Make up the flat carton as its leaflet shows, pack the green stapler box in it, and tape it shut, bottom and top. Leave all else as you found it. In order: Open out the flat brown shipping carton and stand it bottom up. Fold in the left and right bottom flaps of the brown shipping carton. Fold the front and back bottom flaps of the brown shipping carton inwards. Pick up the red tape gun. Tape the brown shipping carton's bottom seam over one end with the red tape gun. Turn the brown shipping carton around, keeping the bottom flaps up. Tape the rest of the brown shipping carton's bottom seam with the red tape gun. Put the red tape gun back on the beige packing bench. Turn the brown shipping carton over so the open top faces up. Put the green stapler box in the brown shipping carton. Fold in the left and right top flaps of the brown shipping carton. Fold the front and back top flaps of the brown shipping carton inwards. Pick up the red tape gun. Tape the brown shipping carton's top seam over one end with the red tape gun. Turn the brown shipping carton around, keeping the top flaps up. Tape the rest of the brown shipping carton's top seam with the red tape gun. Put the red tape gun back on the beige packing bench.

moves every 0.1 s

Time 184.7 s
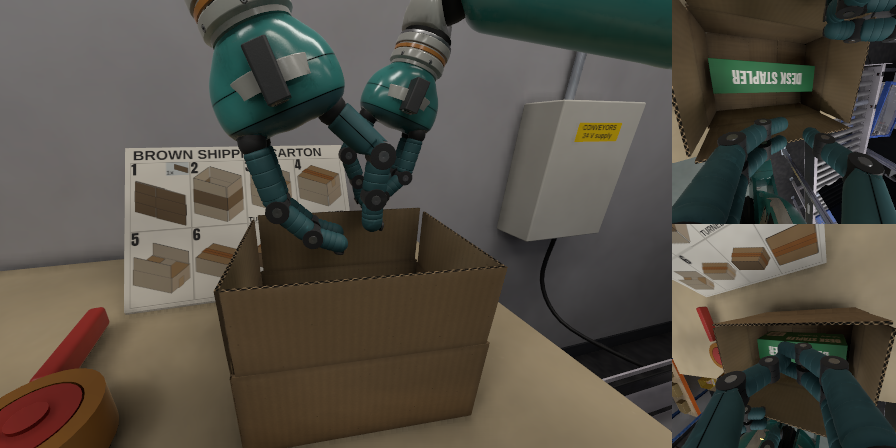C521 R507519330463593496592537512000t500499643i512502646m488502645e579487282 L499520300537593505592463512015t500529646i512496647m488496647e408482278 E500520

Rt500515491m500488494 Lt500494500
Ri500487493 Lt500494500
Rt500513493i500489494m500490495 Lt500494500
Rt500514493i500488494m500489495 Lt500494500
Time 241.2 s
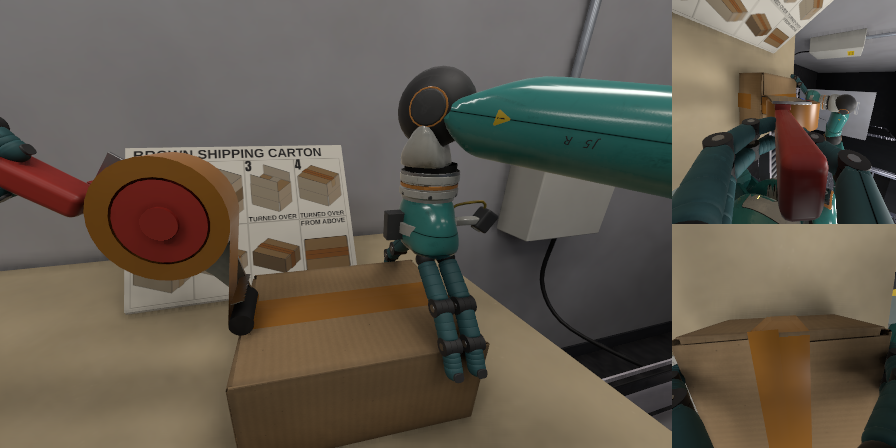C521 R524554318500600500517500401126t500400627i512600630m488600630e584505275 L433507299585546528545411510016t500519646i512486646m488486645e363453218 E500520

Rt500505504i500498502m500499501 L479518497505500475500t500474487i500518493m500517492
L472528496505499475500e499523517
L468538494505499476500e499534521
L469544494506500477500e501546525
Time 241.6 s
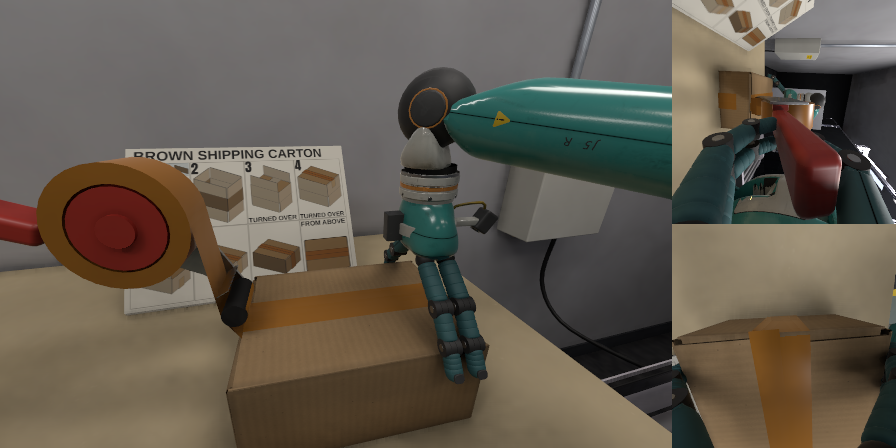C521 R524555318500600500517500401126t500401628i512601630m488602629e584505275 L422518298594512531512401503016t500519646i512486646m488486644e362463223 E500520

L474549494505500478500e505556528
Ri500496503m500497502 L483540497504500483500
L493530499502500491500
Rt500503502 L503519500
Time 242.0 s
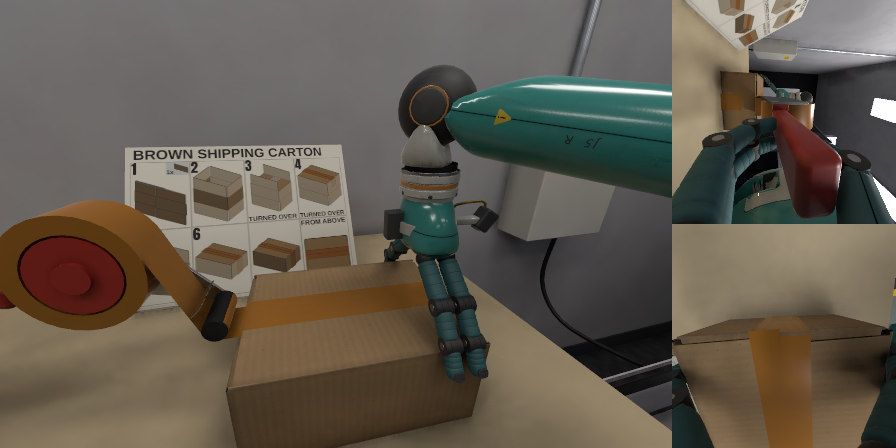C521 R524554318500600500517500401126t500401628i512601630m488601629e584505275 L414535296595490531490401498016t500519646i512486646m488485644e364482232 E500520

L510508502i500517494m500516494
L512502502
L509500502
L508500501
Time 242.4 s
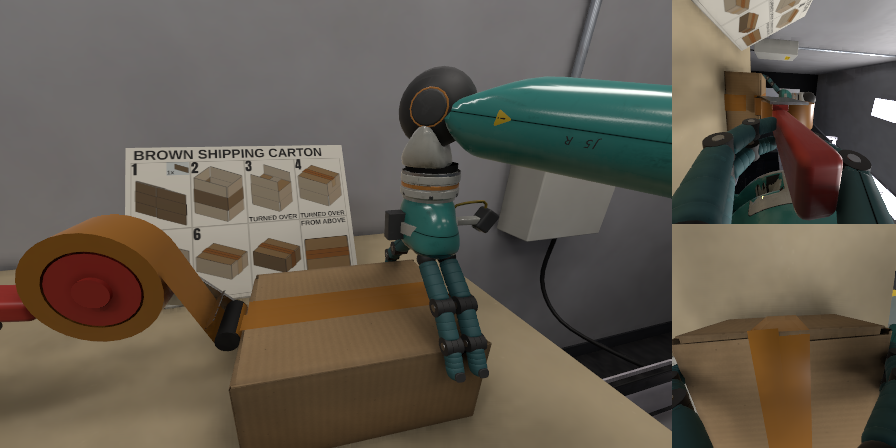C521 R524554318500600500516499401126t500400627i512600630m488600630e584505275 L417538296594490531490400498016t500519646i512486646m488485644e365484233 E500520

R498502500
hold
L506498501
hold
L506497501500500497500
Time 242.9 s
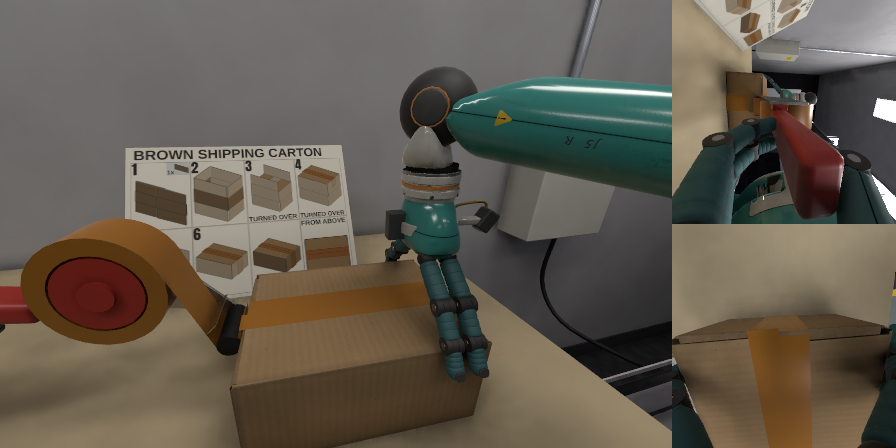C521 R524554318500600499516499401126t500400627i512600630m488600630e584505275 L417538296594491531491400498016t500519646i512486646m488485644e365484233 E500520

Rt500505504m500499501 L507495502500498497500
L507497502
L506501502
L506505501
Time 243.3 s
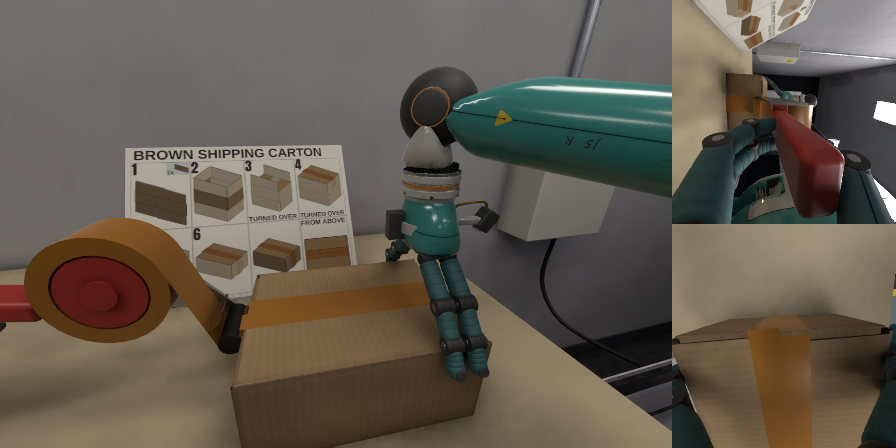C521 R524554318500600500516500401126t500400628i512600630m488601629e584505275 L417538297594491533492400498016t500518646i512485646m488485644e364483233 E500520

L506509501
L506511501
L506511501
L506511501
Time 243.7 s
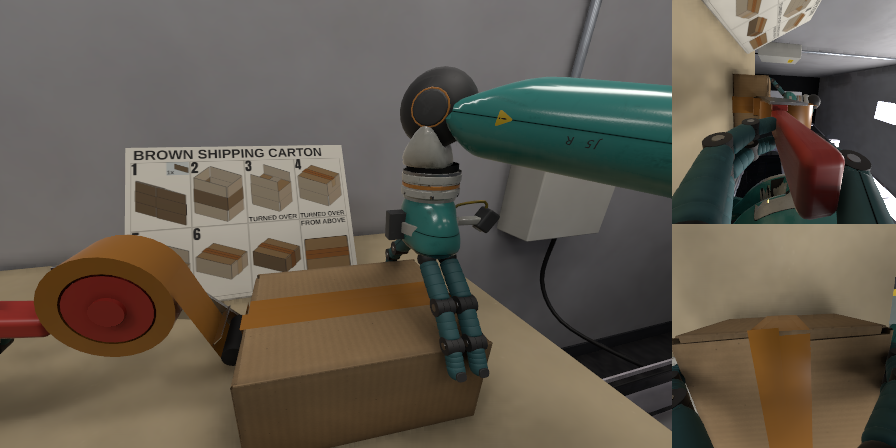C521 R524554318500600500516500401126t500401628i512600630m488602629e584505275 L417543297594491533491400498016t500518646i512485646m488485644e366487234 E500520

L506512501
L506510501
L506505501
L502500500500500498500e502500503
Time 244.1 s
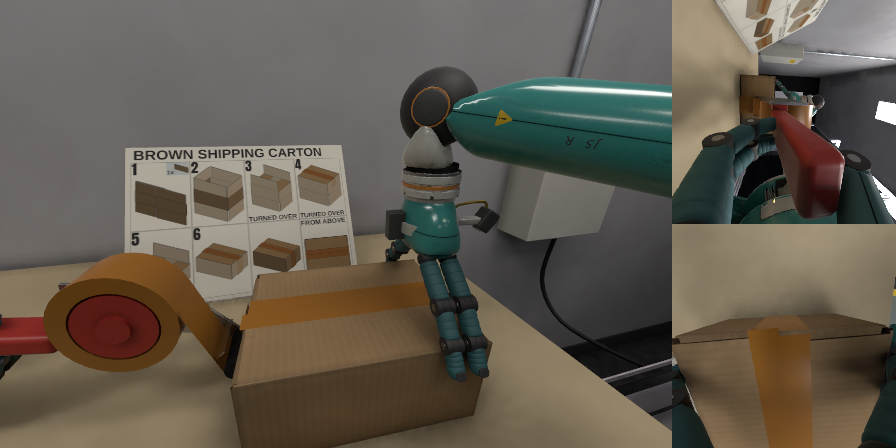C521 R524554318500600500516500401126t500401628i512600630m488602629e584505275 L417547297594491534491400498016t500518646i512485646m488485644e367491235 E500520

L495494498500500500500
Rt500504503m500497503 L487484497500500504500
L480474496498500508500t500473486i500517494m500516495
L481463496498500510500
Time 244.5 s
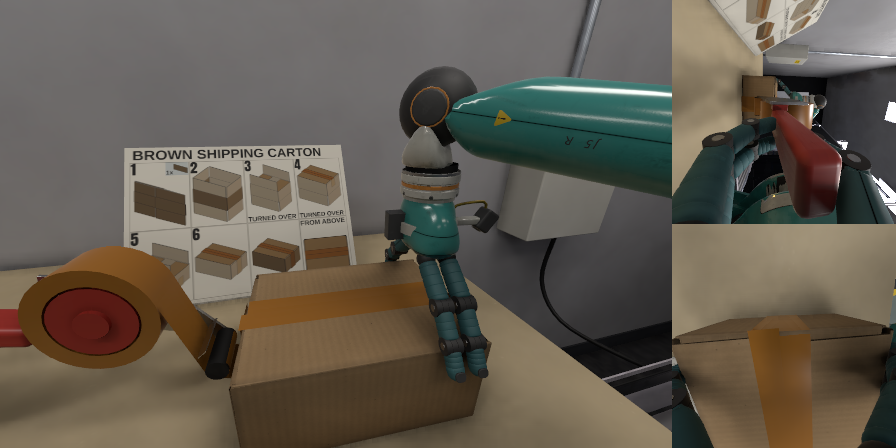C521 R524554318500600500516500401126t500401628i512601630m488602629e584505275 L412542296594500534500400500016t500518646i512485646m488485644e364482232 E500520

L486454497498500512500
L491449498497500513500
L495447499497500514500
L499447500497500514500
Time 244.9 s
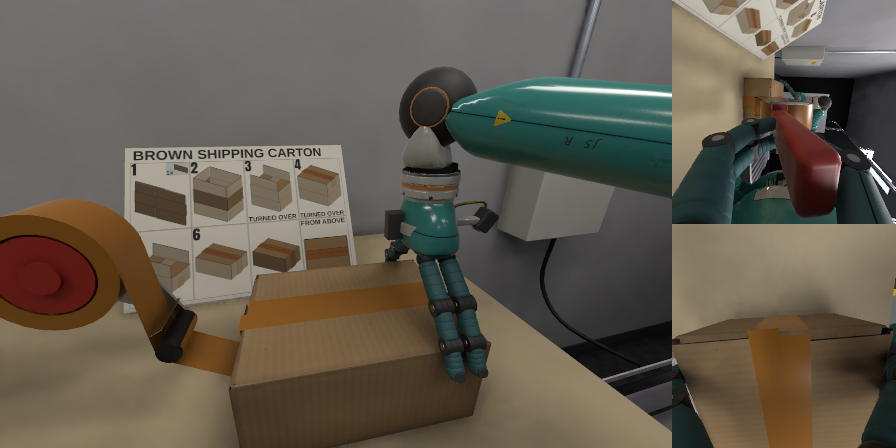C521 R524554318500600500516500401126t500401628i512601630m488602629e584505275 L408522295592521533521402504016t500518646i512485646m488484645e361461219 E500520

Rt500503503m500495504 L502446501497500513500
L505447502497500513500
L509447502497500513500
L508459502498500509500
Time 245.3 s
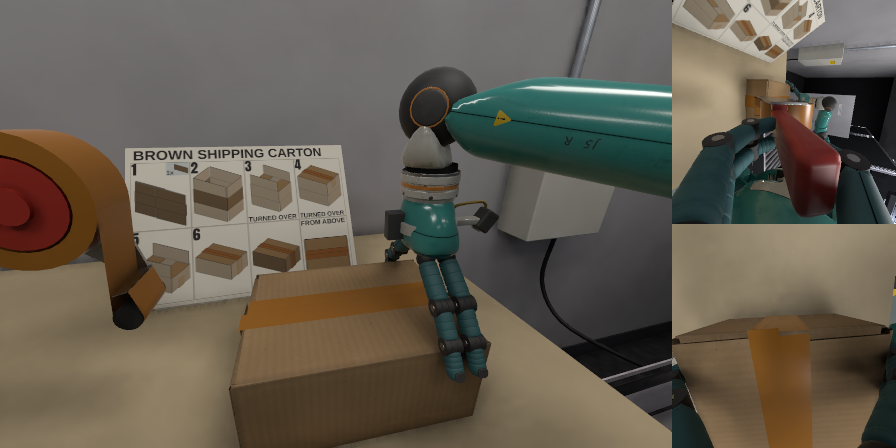C521 R524554318500600500516500401126t500400628i512600630m488602629e584505275 L410500295585543532542410509016t500518646i512485646m488484645e363448207 E500520

L504480501
L500496501500500499500
hold
hold
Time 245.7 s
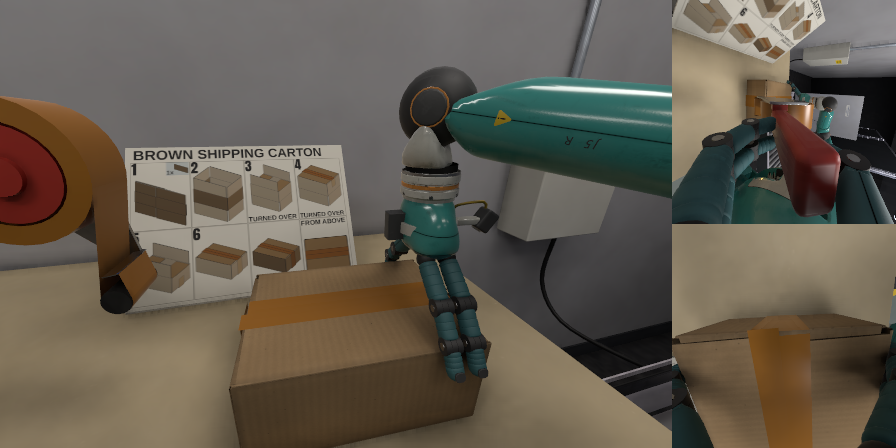C521 R524554318500600500516500401126t500400628i512600630m488602629e584505275 L411495295583546531546412510016t500518646i512485646m488484645e363447206 E500520

L500499500
Rt500503502i500498502m500497503 L501499499500500500500
Rt500501501i500499501m500499501 L505497496495501507500
Rt500499499i500501499m500499500 L510495492490502514500
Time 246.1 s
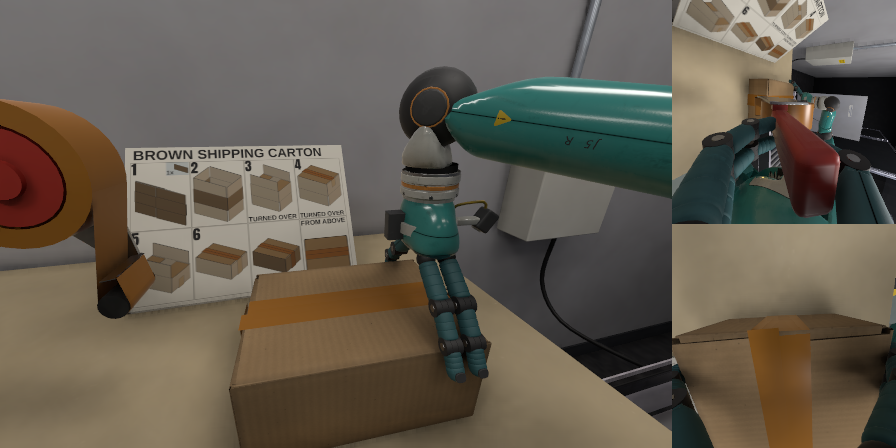C521 R524554318500600500516500401126t500400627i512601629m488603629e584505275 L412495294581551530550414512016t500518646i512485646m488484645e363446205 E500520

Ri500501499m500499501 L512495490487502518500
R498501499t500499499m500499501 L512496490487501518500
R498500500 L512496491487501518500
R499499500 L512497491487501518500
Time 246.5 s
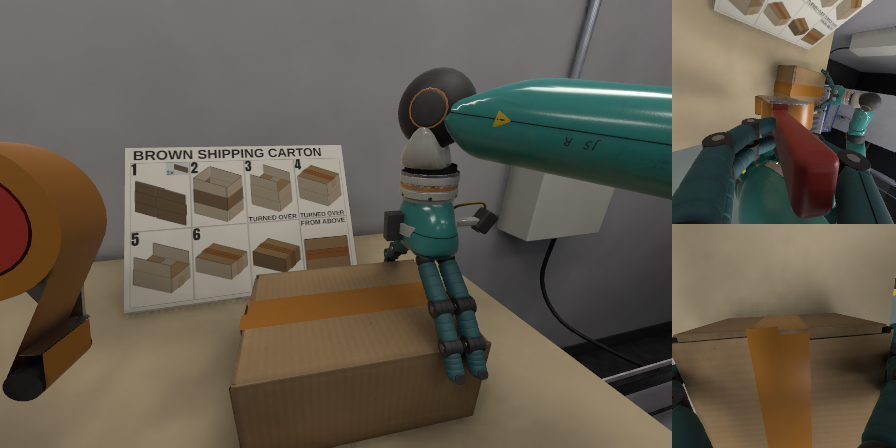C521 R524554318500600500516500401126t500398626i512601629m488603628e584505275 L417494290563576515572435525016t500518646i512485646m488484645e364446208 E500520

R499497500 L513498491487501519500t500472485
R499495500i500501499m500498501 L514500490487501519500
R500489501e503489503 L515505489487501518500e505504535
R500482500m500500499e505481506 L516511488487501518500
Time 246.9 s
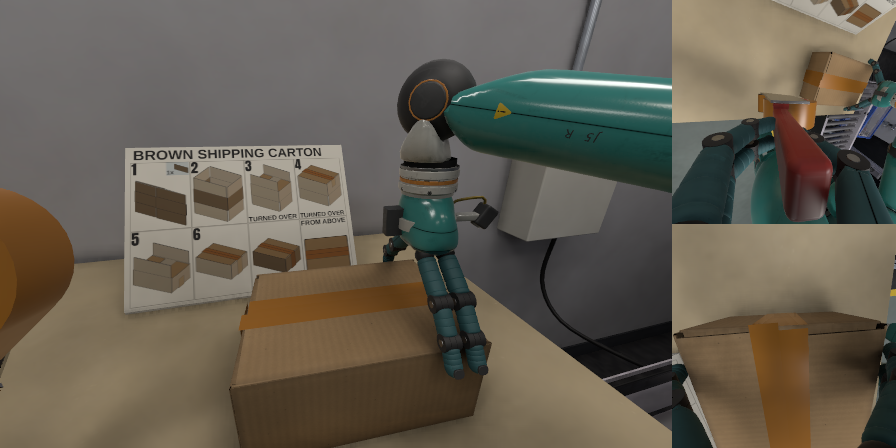C521 R523552318500600500517500401126t500398626i512601629m488601630e584503276 L422495285539592498587464534016t500517645i512484646m488484646e364449221 E500520

R500477500m500501499e505480506 L515515489487501519500
R501476500500500500500e504480506 L512521491487502518500
R501475500501500500500m500503498e506477505 L508528495486502512500
R502475499502500500500t500500499e508474504 L504534498485501506500
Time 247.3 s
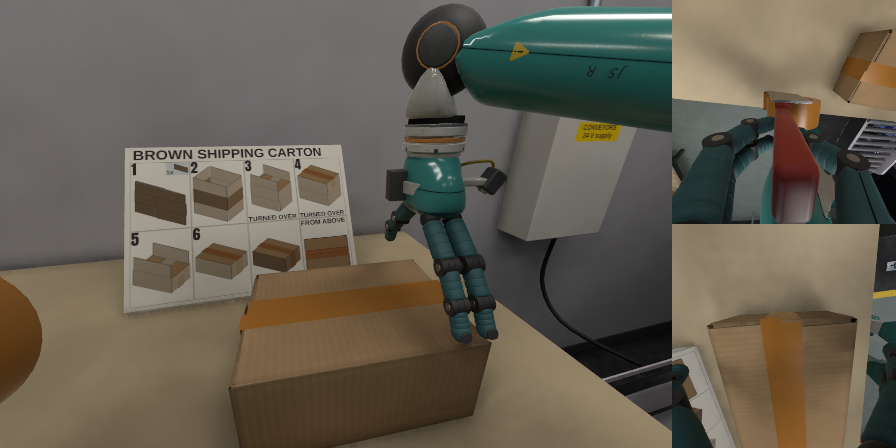C521 R524542318500600501517501401126t500398626i512601629m488601630e586494278 L427504281515597479593494536016t500517645i512484647m488483646e369452238 E500520

R505478497502500500500e511476502 L501541500484501501500
R510478495503500500500e514481498 L500543502484501496500
R518476491504500500500 L498535507484500494500t500475487i500520492m500519492
R525470489506500499500e529477490 L495523513485500494500
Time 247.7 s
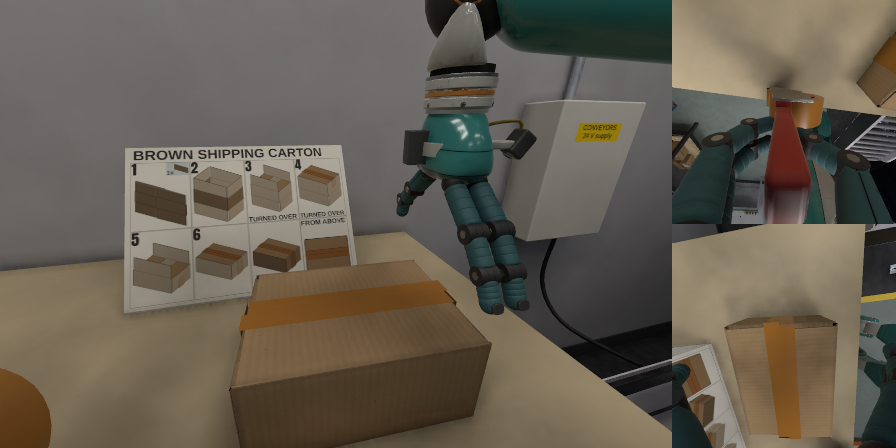C521 R528532315501600506517506402126t500400626i512601629m488602628e593486277 L427521282517589457593500536016t500516645i512483647m488483647e373461248 E500520

R532473486507500499500e535472485 L493516518486500495500
R535476484508499499500t500498499 L491514522487500495500
R538480482508499499500 L491514524487500495500
R540485482508499498500 L491517525487500495500
